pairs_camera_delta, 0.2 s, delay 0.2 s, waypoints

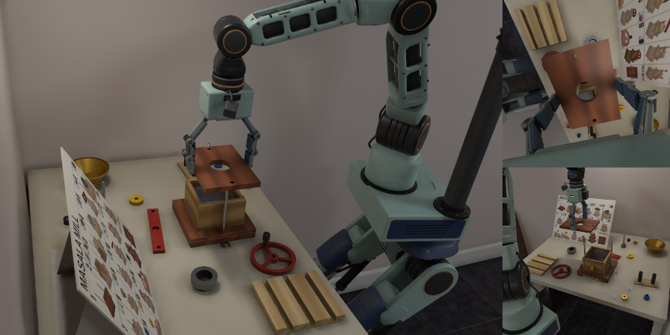R -67 -5 1088, -11 86 49, -92 10 -39, 119. Camera 783, 11 -86 -50

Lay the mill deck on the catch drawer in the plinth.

position x=-9 y=-55 z=+72 rotation rx=+0.3 ry=+0.2 rz=+0.0 grip=-12
